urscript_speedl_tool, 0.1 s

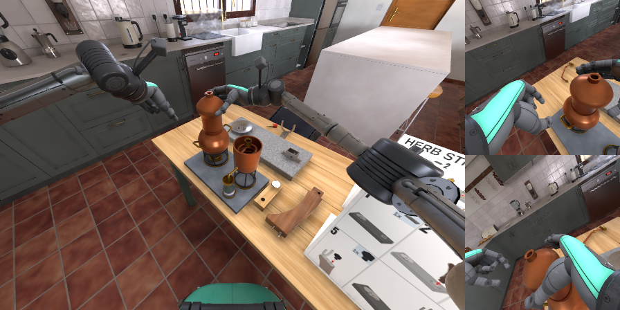R -73 263 507, -88 36 -32, -35 -2 94, 96, tips 15 -21 118, 21 115 119, 4 115 120, -12 116 117, -28 111 98. L -187 257 432, 37 91 19, 47 0 -88, 19, tips 15 -23 125, 15 -71 125, 7 -43 74, -10 -40 66, -22 -39 59. Base. Head 0 38. Camera 1291, 0 71 70, 100 0 0

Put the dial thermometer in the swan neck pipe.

speedl(in_tool([0.102, 0.006, -0.179, -0.06, -0.09, 0.07]), a=5) # right
rq_move(0) # right
set_thumb([0.000, 0.000, 0.000]) # right
set_index([0.000, 0.000, 0.000]) # right
set_middle([0.000, 0.000, 0.000]) # right
set_ring([0.000, 0.000, 0.000]) # right
set_little([0.000, 0.000, 0.000]) # right
speedl(in_tool([0.154, 0.146, 0.044, 0.00, 0.01, -0.05]), a=5) # left
rq_move(187) # left
set_thumb([0.000, 0.034, 0.000]) # left
set_index([0.000, -0.026, 0.000]) # left
set_middle([0.000, 0.000, 0.000]) # left
set_ring([0.000, 0.000, 0.000]) # left
set_little([0.000, 0.000, 0.000]) # left
set_base([0.000, 0.000, 0.00])
set_head([0.00, 0.00])
